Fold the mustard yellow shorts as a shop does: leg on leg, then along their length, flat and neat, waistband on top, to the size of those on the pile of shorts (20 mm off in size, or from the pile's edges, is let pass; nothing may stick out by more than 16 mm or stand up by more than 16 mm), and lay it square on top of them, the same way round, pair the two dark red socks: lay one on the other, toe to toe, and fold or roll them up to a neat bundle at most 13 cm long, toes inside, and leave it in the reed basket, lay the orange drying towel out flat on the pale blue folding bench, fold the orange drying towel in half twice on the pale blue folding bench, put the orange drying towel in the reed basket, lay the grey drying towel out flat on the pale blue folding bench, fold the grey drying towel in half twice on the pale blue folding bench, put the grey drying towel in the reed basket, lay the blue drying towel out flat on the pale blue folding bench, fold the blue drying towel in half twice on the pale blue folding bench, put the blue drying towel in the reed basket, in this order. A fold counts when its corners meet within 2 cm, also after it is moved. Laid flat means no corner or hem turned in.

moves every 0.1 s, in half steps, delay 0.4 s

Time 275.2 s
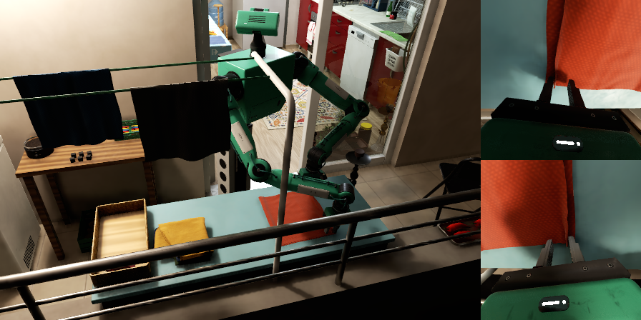C536 R602804534487599497596513524031e520738562 L585804605486599497404486476029e653724672

R528498510501500492503 L526500510501500494500
R525498509 L525500509
R515498506 L515498506501500498500
L505498502
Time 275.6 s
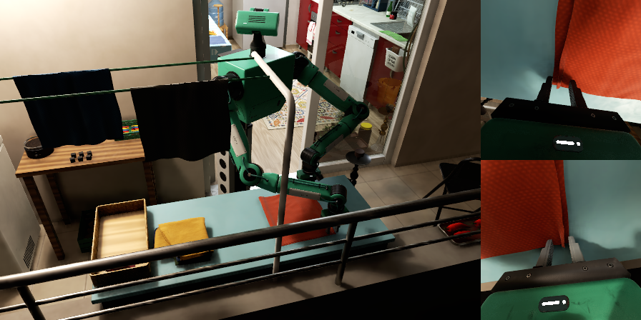C536 R605804535507600502597493525031e512743562 L588804605507600502403507476034e650722664

R499498502
hold
hold
hold
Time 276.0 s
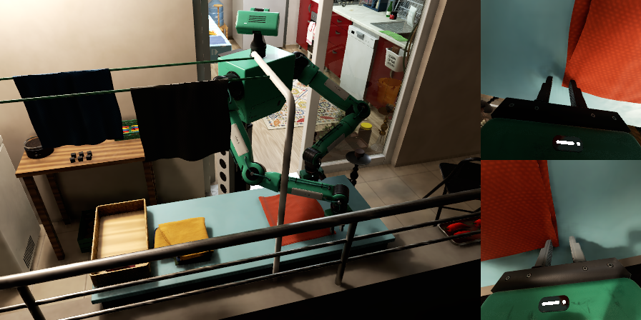C536 R611804536510599503596490525034e516742563 L593804607510599503403510476034e652721665

hold
hold
R499498502
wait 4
R498500499 L499500502
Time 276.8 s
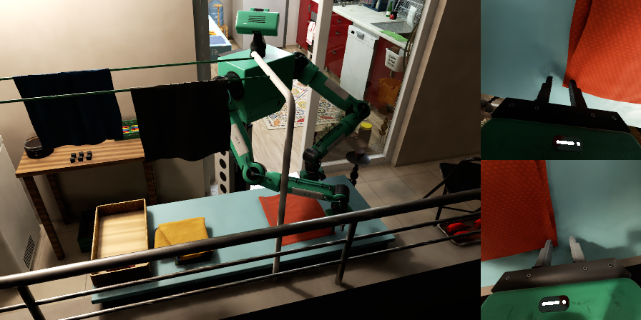C536 R611805536510599503596490525034e516742563 L593804607510599503403511476034e652721665

L499502502
R499500502
R499502502 L499502502
R499502502
L499502502
R499500502
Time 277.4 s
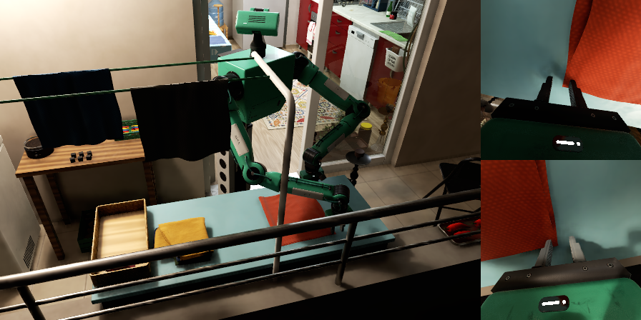C536 R611805536510599503596490524034e516742563 L593805607510599503403511476034e652721666

R497502501
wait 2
R496480500499508502497 L499484497499506502500
R491460500500516504500 L498466495498514505497
R487454501500524504500 L500460489499524506500
R478460499500530504500 L499464482500530504500
